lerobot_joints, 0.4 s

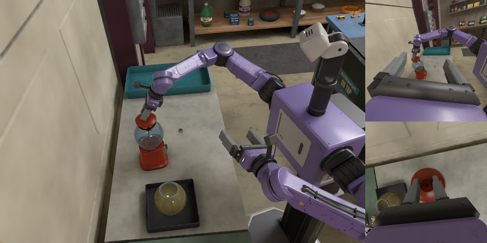R joints 128 60 57 90 64 81 21, 628 -400 321, 49 -14 -86, -27 -96 0, 34. L joints 147 68 59 118 21 -48 101, 413 78 558, 7 -99 -7, -92 -4 -38, 94. Torso joints 840. Base. Camera 735 632 1222, -19 -70 -69, -95 32 -6
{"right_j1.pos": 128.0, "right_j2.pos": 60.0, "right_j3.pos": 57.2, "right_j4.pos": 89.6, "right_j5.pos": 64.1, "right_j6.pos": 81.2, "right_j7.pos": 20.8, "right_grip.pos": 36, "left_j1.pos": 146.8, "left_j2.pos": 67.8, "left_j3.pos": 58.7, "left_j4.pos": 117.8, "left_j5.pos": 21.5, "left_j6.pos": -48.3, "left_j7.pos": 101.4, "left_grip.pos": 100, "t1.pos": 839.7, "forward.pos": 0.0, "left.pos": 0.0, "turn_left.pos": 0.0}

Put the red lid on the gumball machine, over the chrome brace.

{"right_j1.pos": 127.4, "right_j2.pos": 60.2, "right_j3.pos": 57.1, "right_j4.pos": 89.9, "right_j5.pos": 63.9, "right_j6.pos": 80.4, "right_j7.pos": 21.4, "right_grip.pos": 0, "left_j1.pos": 146.8, "left_j2.pos": 67.9, "left_j3.pos": 58.7, "left_j4.pos": 117.9, "left_j5.pos": 21.5, "left_j6.pos": -48.3, "left_j7.pos": 101.4, "left_grip.pos": 100, "t1.pos": 839.7, "forward.pos": 0.0, "left.pos": 0.0, "turn_left.pos": 0.0}
